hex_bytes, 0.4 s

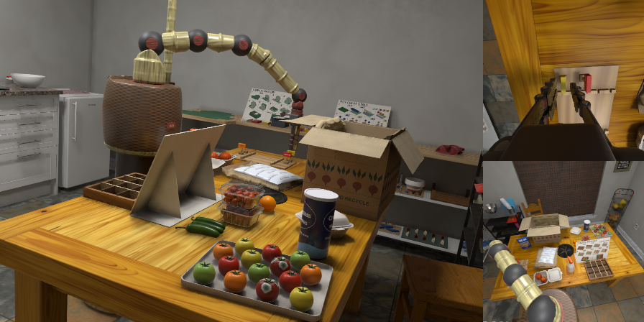R 329 422 2369, -1 100 0, -43 -1 -90, 30. Base. Camera 1302, 2 22 97, 99 -11 0

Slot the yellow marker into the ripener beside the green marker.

8028079347FF7FF7F2C5B800800800
